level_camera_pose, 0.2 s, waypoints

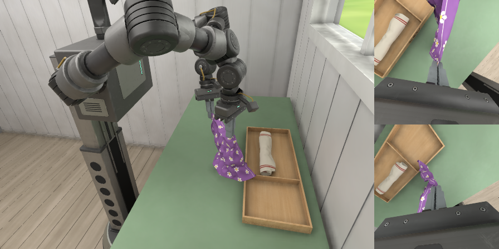R 112 437 633, 0 100 0, -67 0 -74, 2. L 68 498 869, 6 95 -31, -98 0 -20, 2. Base. Camera 746, -4 53 85, 100 7 0
R528609408500600500433500426002 L517624467506595469402500480002 B500500500

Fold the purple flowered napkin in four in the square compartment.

R527619408500600500435500424005 L514623468501599490402499479000
